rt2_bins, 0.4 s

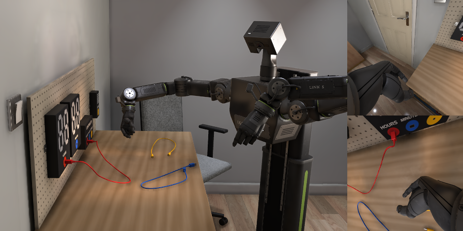R 429 -457 125, 4 92 -40, 30 -39 -87, 12, tips 12 22 104, 13 57 105, 5 36 63, -8 33 55, -18 33 50. L 419 233 281, 1 -55 -84, -87 -41 26, 13, tips 12 -21 104, 13 -57 105, 6 -36 62, -8 -34 55, -18 -32 50. Base. Camera 1252 1103 654, -54 -80 -24, -83 56 3

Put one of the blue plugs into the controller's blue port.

0 114 146 128 109 113 182 217 128 128 128 128 128 128 128 128 128 128 128 128 128 128 128 128 128 128 128 128 128 215 128 128 128 128 128 128 128 128 128 128 128 128 128 128 128 128 128 128
